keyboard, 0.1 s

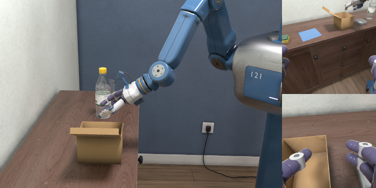R -114 435 1036, -82 57 6, 6 -1 100, 55, tips 0 -37 145, 12 35 147, -12 36 146. L 363 359 667, -88 34 33, 39 10 92, 126, tips 0 75 145, 12 -74 147, -12 -74 147. Camera 1379, 1 34 94, 100 -3 0

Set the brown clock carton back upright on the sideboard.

R> d8 r15 w7
